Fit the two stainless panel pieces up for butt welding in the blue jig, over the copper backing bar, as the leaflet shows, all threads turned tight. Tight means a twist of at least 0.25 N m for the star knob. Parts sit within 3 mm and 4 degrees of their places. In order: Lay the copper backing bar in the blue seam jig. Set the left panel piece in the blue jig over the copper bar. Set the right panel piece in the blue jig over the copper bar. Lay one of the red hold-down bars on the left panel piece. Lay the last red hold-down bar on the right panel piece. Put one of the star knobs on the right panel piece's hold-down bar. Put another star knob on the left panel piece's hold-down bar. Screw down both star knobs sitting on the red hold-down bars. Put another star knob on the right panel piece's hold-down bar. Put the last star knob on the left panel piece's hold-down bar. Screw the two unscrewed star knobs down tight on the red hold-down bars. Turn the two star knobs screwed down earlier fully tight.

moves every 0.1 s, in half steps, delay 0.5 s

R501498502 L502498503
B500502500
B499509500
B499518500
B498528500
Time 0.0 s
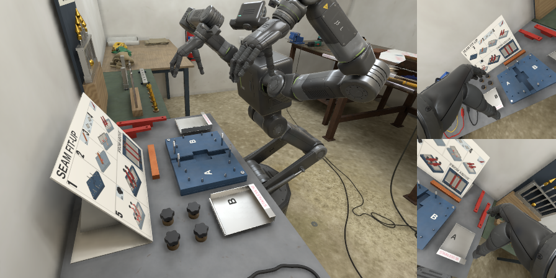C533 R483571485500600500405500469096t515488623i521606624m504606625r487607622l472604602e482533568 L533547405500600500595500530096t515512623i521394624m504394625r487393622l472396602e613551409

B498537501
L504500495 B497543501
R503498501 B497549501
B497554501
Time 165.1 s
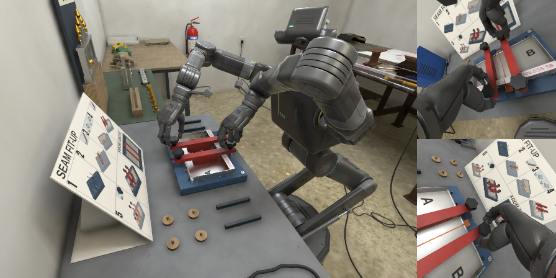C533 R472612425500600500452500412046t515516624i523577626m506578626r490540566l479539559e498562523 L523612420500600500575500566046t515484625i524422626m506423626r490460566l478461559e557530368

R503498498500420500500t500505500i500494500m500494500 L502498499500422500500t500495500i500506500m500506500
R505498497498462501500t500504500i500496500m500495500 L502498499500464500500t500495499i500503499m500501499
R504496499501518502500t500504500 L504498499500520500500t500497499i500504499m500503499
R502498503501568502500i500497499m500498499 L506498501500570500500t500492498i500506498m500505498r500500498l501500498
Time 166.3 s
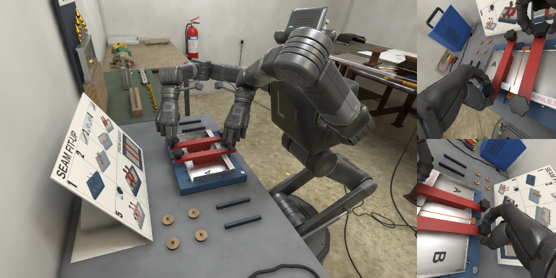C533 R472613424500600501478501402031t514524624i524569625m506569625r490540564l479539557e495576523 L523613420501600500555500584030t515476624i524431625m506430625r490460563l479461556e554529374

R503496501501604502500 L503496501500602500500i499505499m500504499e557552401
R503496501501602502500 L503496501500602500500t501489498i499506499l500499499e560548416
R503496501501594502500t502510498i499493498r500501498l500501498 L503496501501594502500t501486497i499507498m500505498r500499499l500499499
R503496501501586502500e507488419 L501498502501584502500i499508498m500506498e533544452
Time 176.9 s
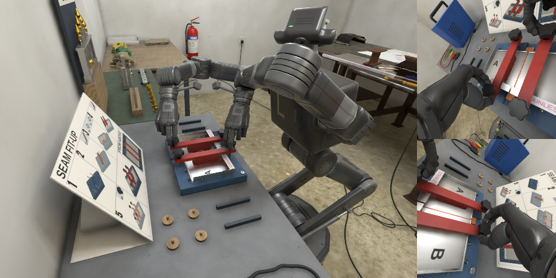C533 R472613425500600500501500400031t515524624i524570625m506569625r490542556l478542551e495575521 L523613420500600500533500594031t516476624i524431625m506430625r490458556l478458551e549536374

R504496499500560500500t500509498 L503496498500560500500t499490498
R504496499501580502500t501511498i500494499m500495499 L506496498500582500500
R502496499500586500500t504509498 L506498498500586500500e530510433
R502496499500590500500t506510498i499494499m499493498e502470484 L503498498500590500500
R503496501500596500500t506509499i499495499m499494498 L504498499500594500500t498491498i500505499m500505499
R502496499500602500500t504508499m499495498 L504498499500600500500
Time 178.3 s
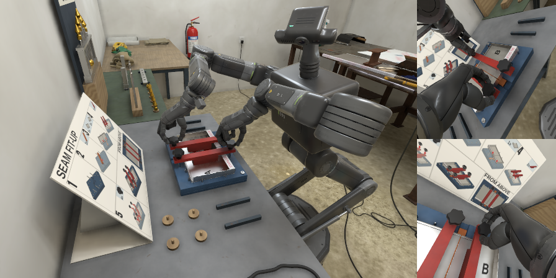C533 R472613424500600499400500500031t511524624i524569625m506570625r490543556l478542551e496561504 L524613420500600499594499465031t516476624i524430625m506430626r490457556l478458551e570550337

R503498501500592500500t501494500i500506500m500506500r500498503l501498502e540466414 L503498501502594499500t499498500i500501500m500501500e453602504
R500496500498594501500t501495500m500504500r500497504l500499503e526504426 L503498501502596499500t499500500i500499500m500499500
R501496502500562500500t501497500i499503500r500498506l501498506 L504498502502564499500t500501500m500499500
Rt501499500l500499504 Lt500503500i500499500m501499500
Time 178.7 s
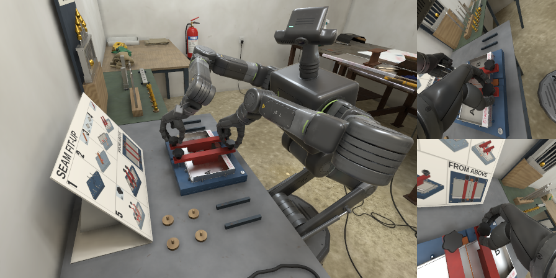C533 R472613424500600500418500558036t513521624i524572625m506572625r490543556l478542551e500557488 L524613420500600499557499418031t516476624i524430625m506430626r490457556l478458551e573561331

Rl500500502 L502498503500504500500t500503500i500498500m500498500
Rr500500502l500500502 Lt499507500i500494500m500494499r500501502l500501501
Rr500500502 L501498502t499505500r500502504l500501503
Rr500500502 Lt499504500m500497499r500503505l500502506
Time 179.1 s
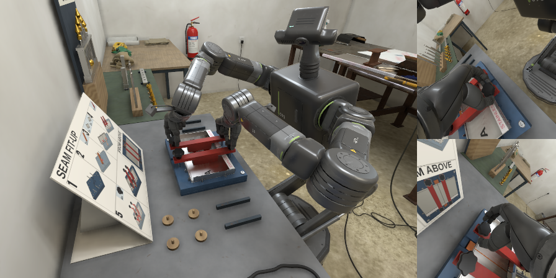C533 R472612424500600500465500594046t514516624i524577625m506577625r490540560l478540554e505555474 L524613419500600500502500400033t516476624i524428626m506428626r490457556l478458551e565575333

R499500503r500500502l501500501 Lr500501506l501501505
R499500506 Ll500500502
Rl500500501 Lr500500504l500500502
Lr500500502l500500502
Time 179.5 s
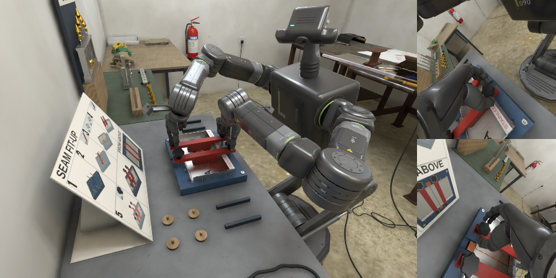C533 R472613424500600500466500594046t515516624i524577625m506577625r490540564l478539558e505556474 L524613420500600500500500400044t516482624i524423626m506423625r490458558l478459552e564575333

Lr500500502
Ll501500502
R501496502500482500500 L501498502500484500500
R501496502500446500500e499468532 L499498503498452501500
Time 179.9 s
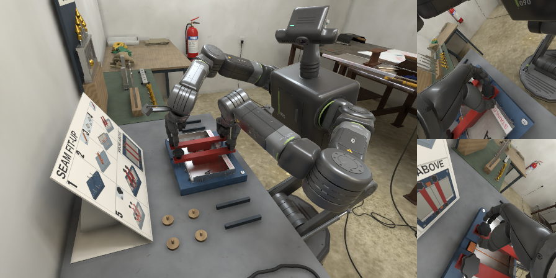C533 R472613425500600500466500594046t515516624i524577625m506577625r490540566l479539559e505556475 L524613420500600500500500400046t515483624i524422626m506422625r490459564l478460556e564575333

R502496503498416501500 L499498503497426499500
R503496505498402501500 L502496503498416501500
R502498503500400500500 L501498504500414500500
R499498503500404500500 L501498504500416500500
R498498501500402500500 L499498503500414500500
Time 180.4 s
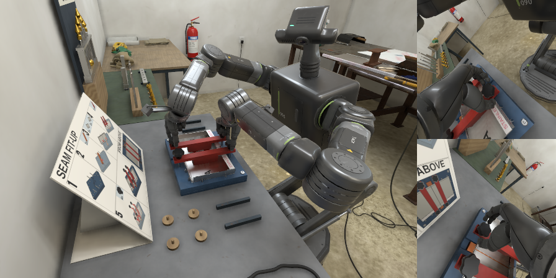C533 R472613424500600500457500590046t515516624i524577625m506577625r490540566l478539559e504553477 L524613419500600500509500400046t515484624i524422626m506422625r490459566l479460559e567573332

R501498502500402500500 L501498502501414502500
R502498503500402500500e492516586 L502498503501414502500
R502498503498402501500 L502498503500414500500e449452554
R502498503497404499500t500505500i500495500m500495500 L499496503500414500500t500495500i500506500m500505500
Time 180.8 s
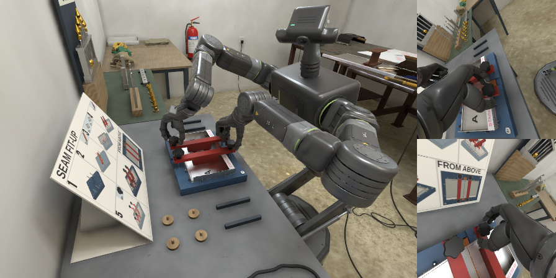C533 R472613424500600500409500541046t515516624i524577625m506577625r490540566l478539559e502549494 L524613420500600499564499423046t515484624i524422626m506422625r490459566l479460559e571565330

R501496502499406498500t500511500i500489500m500490500 L499496503500416500500t500489500i500511500m500510500
R499498503500422500500t500503500i500499500m500499500 L501498502500430500500t500492500i500509500m500508500
R498498501498454501500t501512498i499495499m500495499r500500498l501500499e498520523 L503498501498460501500t500493499i499504499m500503499
Rt502521494i499490497m500491496r500500497l501500497 Lt502482495i498507497m500506497r500500497l500500498
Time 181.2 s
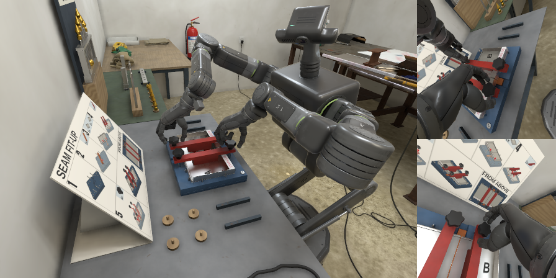C533 R472613424500600501404500471046t515516624i524577625m506577625r490540566l478539559e500552513 L524613420500600500597500474046t515484624i524422626m506422625r490459566l479460559e564557338

Rt503532489i498483496m499484495 Lt505470490i498512496m500512495
Rr500500497l501500497 L502498499t506469489i498515496m499514495r500500497l501500497
Rt503530489i498484496r500500497 Li498516496m499515495r500500497
R502496499500510500500l500500498 L500498500502508499500r500500497l501499498
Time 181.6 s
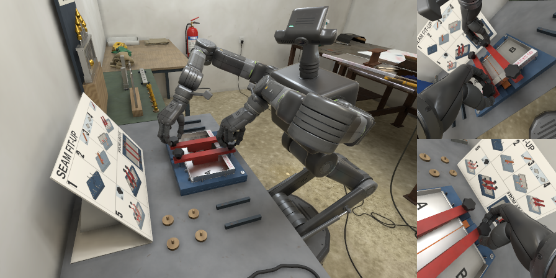C533 R472613425500600500438500421035t515522624i524572626m506572625r490540566l478539559e499559522 L523613420500600500596500527032t514477625i524431626m506430625r490459566l479460559e555550349

R502498499500530500500r500500497l500500498 L502498499502530499500r500500497l500500498
R502498499500548500500t503529490l500500498 L502498499500548500500t505471490i498514496m500513496r500500497l500500498
R500496500502556499500t505528490i499486496r500501497l500501498e503472465 L502498499500556500500t503473491m500511496l500500498e541524452
R498496501500550500500t508526492i499488497m500488496l500501498 L501498502500548500500t500474491i498514496r500499497l500499498
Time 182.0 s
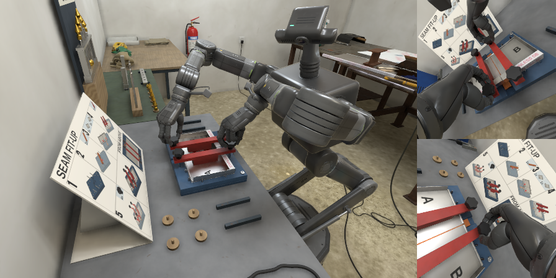C533 R472613425500600500440499420029t515525624i523570625m506569625r490540562l479539556e499559523 L524613420500600499596501529029t514474624i524431625m506430624r490460563l479460557e554550350

R499496503500530500500t509525492i498490497m500489496 L502496503500528500500t497475492m501509497l500499498
Rt510524493i498491498r500501499l500501499 Lt495476492m501508497l500499498
Rt510523494i498492498m499490497l500501499 L501498504i499514496r499499499
Rt511522494r500501499 Lt494476492l500499499
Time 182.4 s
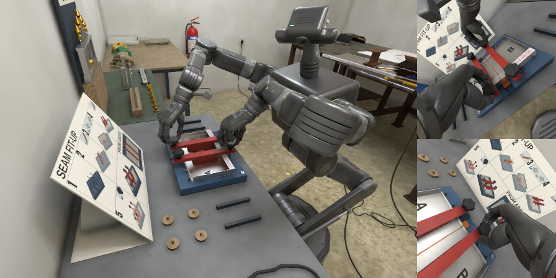C533 R472613424500600499423500436029t511525624i524569625m506569625r490540559l479540553e499555518 L524613420500600500600500505028t519475624i524431625m505432624r490460559l479460554e560554342

R501498502501506502500t510521494m499491497r499501499 L502498503500504500500r499499499
R501498502500520500500t510521494 L502498503500514500500
R501498502500532500500t510522494r500501499 L502498503500524500500
R501498502500536500500t511524493i497490497m500490496 L502496503502528499500t494477492r500499500
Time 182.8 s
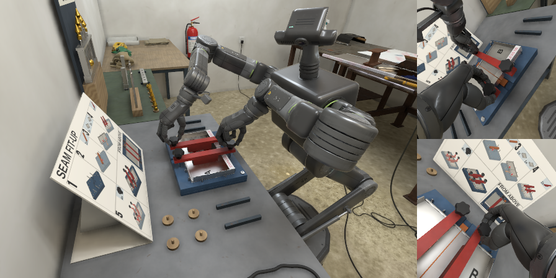C533 R472613424500600499413500451029t510525624i524568625m507569625r490541557l478541552e499554516 L524613419500600499599500488028t520475624i523430625m505432624r490459557l478459552e563556339

R502496499500532500500 L502496503502524499500
L502498503501514502500
Rt512525492i498489497 Lt493476492
Rt513526492 L502496503500502500500
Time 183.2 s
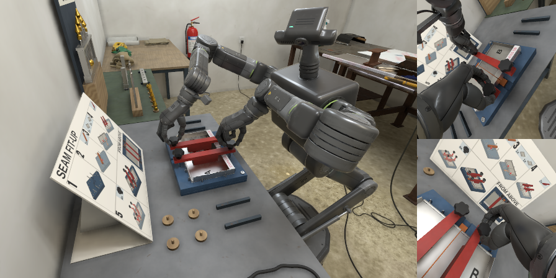C533 R472613425500600500409500458029t511525624i525569625m506569625r490542556l478542551e499553514 L524613420500600499598500482028t519475624i524430625m505432624r490458556l478458551e564557337

R503496501500502500500m499490497 Lt493475492m501509497
hold
R502496499500506500500t514526492i498488497 L502498503500506500500
R502498499500514500500e502492482 L502498503500518500500t492475492
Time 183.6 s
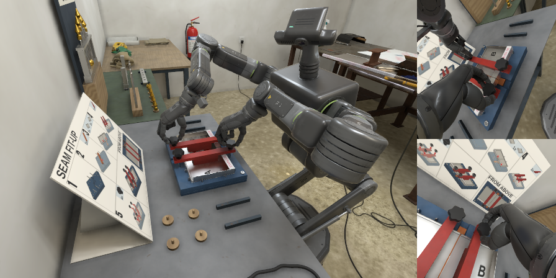C533 R472613425500600500403500474029t511525624i524569625m506568624r490543556l478542551e500552510 L524613420500600500595500469029t519475624i524430625m505432624r490457556l478458551e566559335

R503498498500522500500 L502496503500528500500
R503496498500526500500t514525492m500491497 L502498503500532500500
R502498499500522500500 L501498502502528499500
Lt492476492i499512497
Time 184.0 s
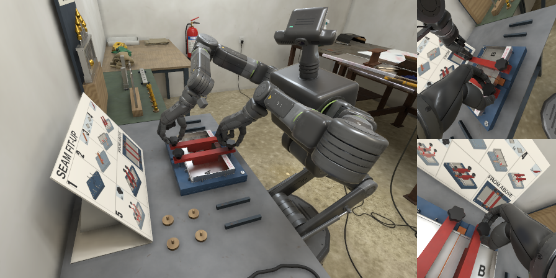C533 R472613425500600500403500474029t511525624i524569625m506568625r490543556l478542551e500552510 L524613420500600500595500469029t518475624i524431625m505432625r490457556l478458551e566559335

Rt515524492i497489497
hold
hold
R502498499499514498500 L502498503500516500500
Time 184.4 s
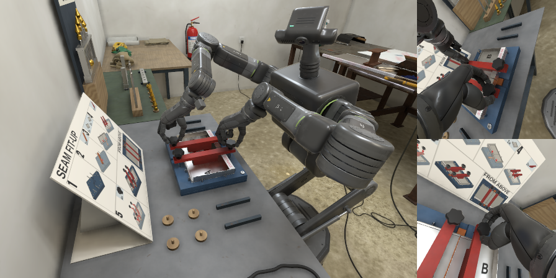C533 R472613425500600500401500488029t512525624i524569625m506568625r490543556l478542551e500550506 L524613420500600499588500453029t517475624i524431625m505432625r490457556l478458551e569562332

R502498499499522498500 L502498503500530500500t491476491m501509497
R503498498500526500500 L501498502500536500500
R503498498498524501500 L502498503500534500500
R502496499500516500500 L502498503501522502500e507502496
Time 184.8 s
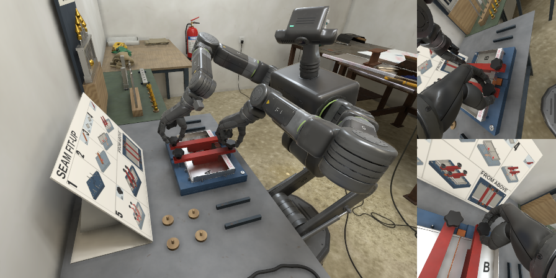C533 R472613425500600500400500491029t512525624i523569625m506568625r490543556l478542551e500550506 L524613420500600500587500450029t517475624i524431625m505432625r490457556l478458551e569562332

R502498499500508500500 Lt490474491m501510497
L500496500500504500500
hold
hold
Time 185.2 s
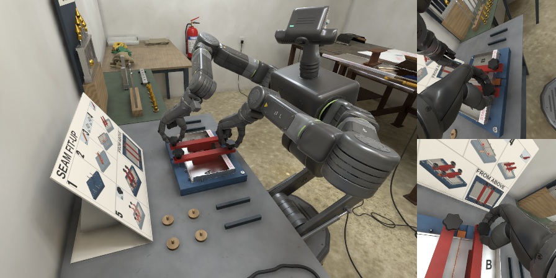C533 R472613425500600500400500504029t512525624i523569625m506568625r490543556l478542551e500550502 L523613420500600500576499435029t517475624i524431625m505432625r490457556l478458551e571565331

R502498499499512498500 L500498500500512500500
R501498497499522498500e504496473 L500498500500522500500
R501498497500528500500 L500498500500526500500
R502498499500526500500 L500498500500526500500t489475491m501510496
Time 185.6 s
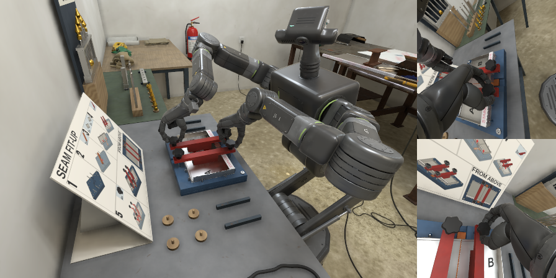C533 R472613425500600500400500508029t512525624i523569625m506569625r490543556l478542551e501550501 L524613420500600500572500431029t517475624i524431625m506431625r490457556l478458551e572564330

R502498499500518500500 L500498500500518500500
hold
L500498500498504501500
hold
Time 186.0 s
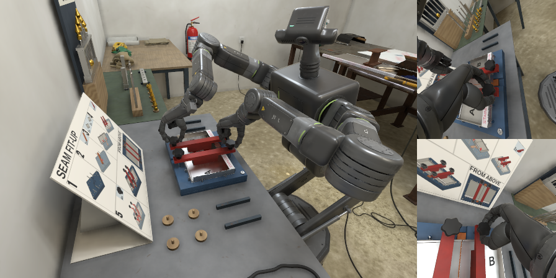C533 R472613425500600500401500517029t512525624i523569625m506569625r490543556l478542551e501549498 L524613420500600500566500425029t517475624i524431625m506431625r490457556l478458551e572566330

hold
R501498497500500500500t511519495i498491498m499492497
Rt504506499i499497499m500497499 Lt496483495i499508498m501508497
R500498500499500498500t500499500i500501500m500501500 L500498500500502500500t497494498i500503499m500503499
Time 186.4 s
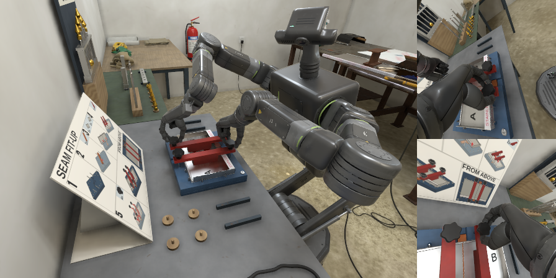C533 R472613425500600500403500525029t511525624i523569625m506569625r490543556l478542551e501549496 L524613420500600500559500419028t518475624i524431625m506431625r490457556l478458551e572567330

Rt501499500i500501500 L500498500500500500500t500501500i500499500m500499500
R502498499t502499500i500502500m500502500 Lt498501500i500499500
R503498501500494500500t502499500i500503500m500503500 Lt498502500i500498500m500498500
R503498501500456500500t503494500i500506500m500506500r500499501l500499501 Lt498502500i500498500m500497500
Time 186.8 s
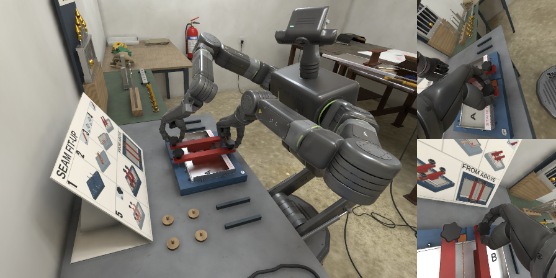C533 R472613425500600501403499525029t511525624i523569625m506569625r490543556l478542551e501549496 L524613420500600500559500419028t518475624i524431625m506431625r490457556l478458551e572567330

R501498502500414500500t504490500i500508500m500509500r500497503e492508579 L501494502t498506500i499495500m500494500r500501501l500501501
R501498504498390501500t503492500i500506500m500506500r500498506l501498505 L498474501499496498500t497509500i499491500m500492500r500502504l500500503
R503498505498388501500t502496500l501499504 L493454497500490500500t497507500i499493500m501494500l500501504
R502498503498396501500t501500500r500500503e494538578 L480460487500482500500i500497500r500501507l501502506
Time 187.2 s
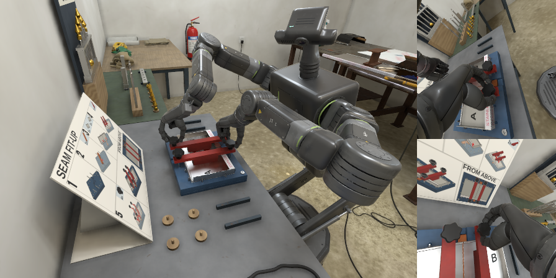C533 R472613424500600500403500524034t510522624i523571625m506571625r490543556l478542551e501549497 L524613420500600500559500420032t520477624i525429625m505429625r490457556l478458551e572567330

R501498502500404500500r500500502l500500504 L469478475500476500500
R504482502498426501500r500500502 L459490467500470500500r500500504l500500502
R510458508497458499500r500500502l500499503 L453496461500466500500r500500502l500500502
R531450525499476498500r500500502l500500501 L449496462498464501500r500500502e499490503
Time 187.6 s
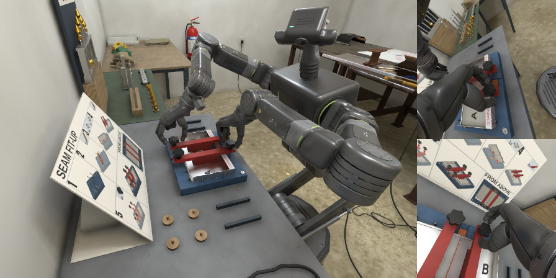C533 R472613424500600500407500464051t514514624i523579625m506579625r490540560l478540554e499554514 L523609419500600500561500421047t517484624i524422625m506422625r490459559l478458553e572565330

R562468548500472500500r500500502e517494558 L448496464498464501500l501501502e496488505
R584488560500464500500r500500502e522506571 L448498474498464501500e486486511
R593494559500460500500l501500501e525510567 L445498481498464501500
R596500545500460500500 L441500486500464500500
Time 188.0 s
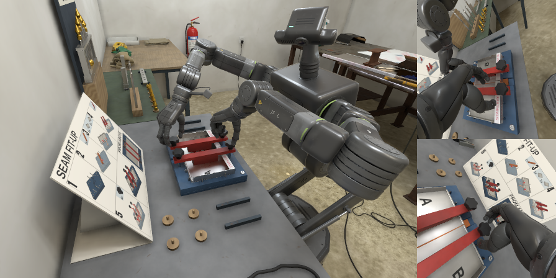C533 R473611425500600500444500417050t515514624i523579625m506579625r490540563l478539558e499559524 L516605414500600500575500433050t515486624i524421625m506420625r490459564l478460558e573564330

R601500527500460500500 L439498490500464500500
R601500513502462499500 L439498494498464501500
R599498502501464497500 L440496499499464503500
R585502499501470497500e497498495 L442496502499464503500
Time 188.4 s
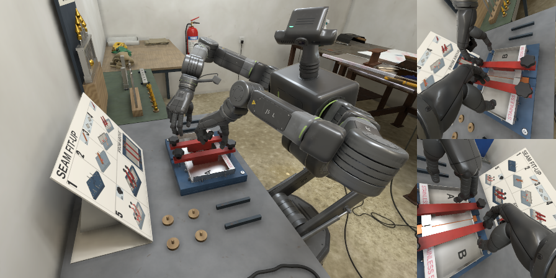C533 R486605434499600500464500407050t515514624i523579625m506579625r490540566l478539559e503559537 L504605407500600500589500455050t515486624i524421625m506420625r490460566l479461560e571561332

R561508499502478499500e497496492 L447498503498468501500
R537512498502488499500 L454500503498474501500
R516516499 L468508502500482500500
R504518499 L481512500500490500500
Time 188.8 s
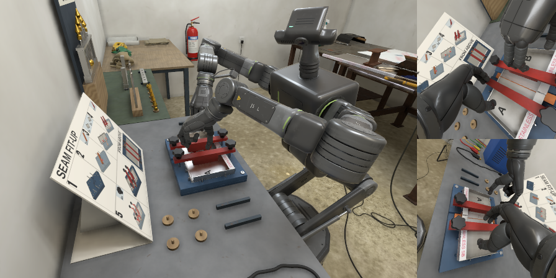C533 R506605439499600500491500400050t515514624i523579625m506579625r490540566l479539560e505561542 L491605405501600500598499481050t515486624i524421625m506420625r490460566l479461560e563559338

R503522501 L494516499
R503520501t500502500 L502518499
R502514499t501507500i500497500m500497500r500500499l500500499 L504520499e499506498
R502508499t500502500i500499500m500499500r499500500 L503520501t500498500i500501500m500501500e499506498
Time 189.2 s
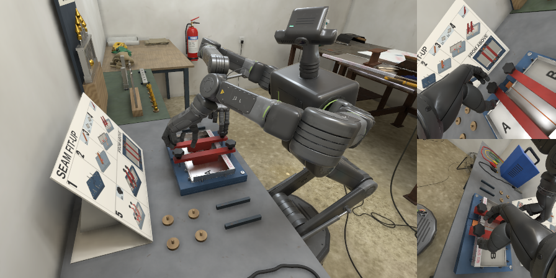C533 R517607439500600500505500400050t515514624i523579625m506579625r490540566l479539560e504560540 L480606405500600500600500502050t515486624i524421625m506420625r490459566l479461560e555557345

Rt500506500i500497500m500497500r500500499 L503514501t500493500i499503500m500503500r500500499l500500499e498502501
Rt500498500i501500500m500500501r500500501 L503508501t500498500i500501500m500501500r500501500l500500499e499506498
Rm500500501l500500501 Lt500493500i500504500m500503500r500500499e498502501
Rm500501500 L502500499t500502500i501500500m500501500r500500501l500500501
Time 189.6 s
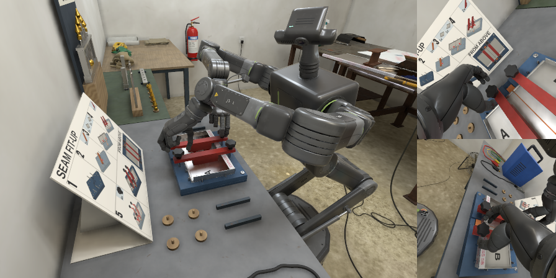C533 R517612439500600500505500400049t515515624i523579625m506579625r490540566l479539560e504563540 L478610405501600500600499505050t515486624i524421625m506420625r490460566l479461560e554559345

Li500499500
Li500499500m500499500
hold
Lr500500499
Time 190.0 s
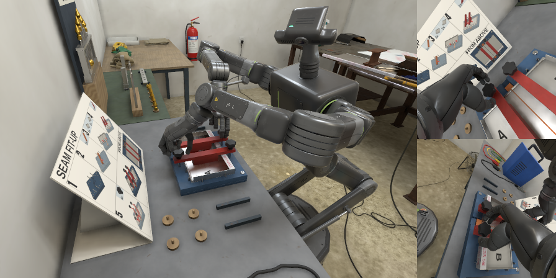C533 R517613439500600500505500400044t515519624i524577625m506577626r490540566l479539559e504563540 L479613405501600500600500505045t515482624i524423625m506422625r490460566l479461559e554560345

R503498498
hold
hold
hold
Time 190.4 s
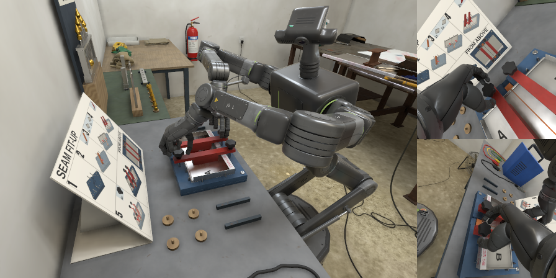C533 R517613439500600500505500400046t515516624i524578625m506578625r490540567l479539560e504563540 L478613405501600500600499505046t515484624i524423625m506423625r490460567l478461560e554559345

R502496499500530500500t500505500i500495500m500494500 L501498502501462502500t500494500i500506500m500505500
R502496499498558501500t500511500i500489500m500489500 L501498502501432502500t500489500i500511500m500511500
R503496501498546501500t500511500i499489500m500489500 L502496503499446503500t500495500i500505500m500505500
Rt500507499i499498500m500498499r500500499l500500499 L503496501498478501500t500492498i499504499m500503499r500500499l501500499
R502498499500504500500t502516496i499496499m500494497r500500497l500500497 Lt502481495i498509498m499507497r500500497l501500497
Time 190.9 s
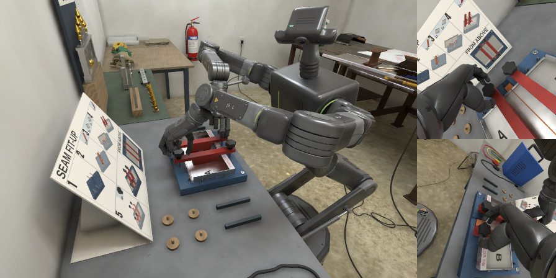C533 R518613439500600500505500400046t515516624i524578625m506578625r490540567l479539560e504563540 L478613405501600500600500505046t515484624i524423625m506423625r490460566l478461560e554559345

Rt504528490i498490496m500488494l501500497 Lt504470490i498515496m499514495
Rt504529490i498488496m499487495r500500497 Lt504470490i498515496r500500497l501500497
R503498498500506500500t504531489i498485496m499484494r500500497l501501497 L501496497500506500500t504469489i498517495m500515495r500500497l501500497
R503498498500534500500r500500497 L501496497500530500500e514504481
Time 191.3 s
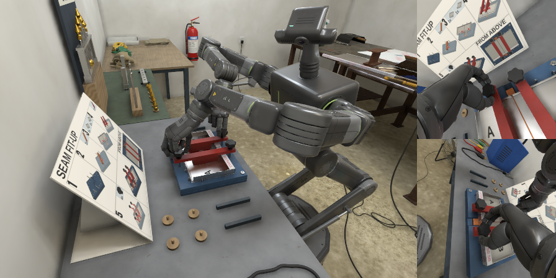C533 R517612439500600499477499403032t514523625i524569626m506570626r490540566l479539560e504558539 L478613406499600500593501537033t515477624i524429625m506429625r490460566l479461560e550557351

R502498496502566499500r500500497 L502498499500556500500m500514495r500500497l500500498
R502498496502588499500r500500497l500500498 L502498499500574500500t502471490i498514496m500512496r500499497l500500498
R501498497500600500500t508529491i498487497m500485495l500500498 L503498501502586499500t499472491m500511496l500500498
R500498500500606500500t509527491i499489497m500486495r500501497l500500498 L501498502503590501500t497474491m500510496r500499498l500499498e524536463
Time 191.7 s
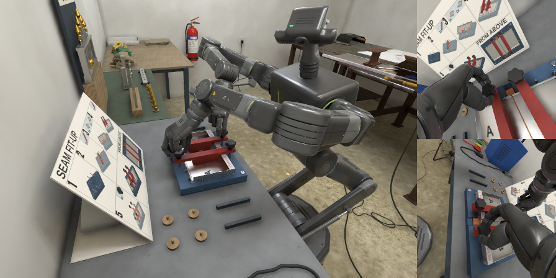C533 R518613439500600499475499403029t514525624i523569625m505570625r490540563l479539556e505558539 L478613406500600500593500536029t515475624i524431625m506431624r490460562l479461556e550557351

R500498500501606502500t510525492i499490497m500487495l500501498 L502498503501590502500t496475492r500499498
R501498502501594502500t511523493i498492498m499488496e510456391 L504496502499590503500t495476492i499514496m501509497l500499499
R501498502501560502500t511522494i498493498r499501499 L502496503500592500500r500499499l500499499e484562501
Rt512521494m499489496l500501499 L502498503500588500500t494476492r499499499
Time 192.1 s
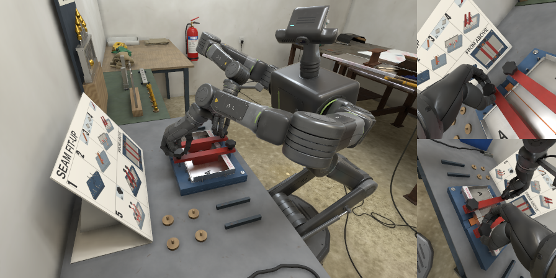C533 R518613439501600500427500432029t510525624i524567625m506570625r490540559l479540553e503550527 L478613405501600499599499489028t520475624i523430625m505432625r490459558l479461553e555562343

Rr499501499 L503498505501558502500l500499499
Rt513521494r500501499
R502498503500502500500t512523494i498492498r500502499 L505496504498506501500t493476493i499513497r500499499
Rt512524493i497491497m499488496
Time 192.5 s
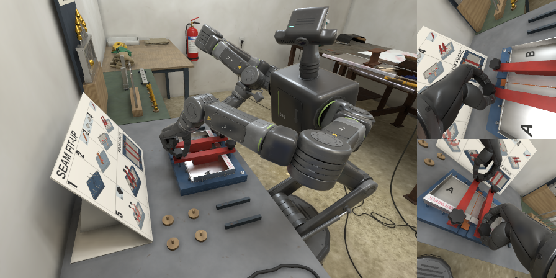C533 R518613438499600499401499487029t510525624i524567625m506570625r490541557l479541552e504542507 L478613405500600500573500432029t520475624i523430625m505432625r490458557l478459552e556571340

Ri497490497 Lt492477493
R503498501 L504498502
Rt512525492i498489497
R501498502500510500500t512526492m500487496 L504498502500510500500t492478493m501508497
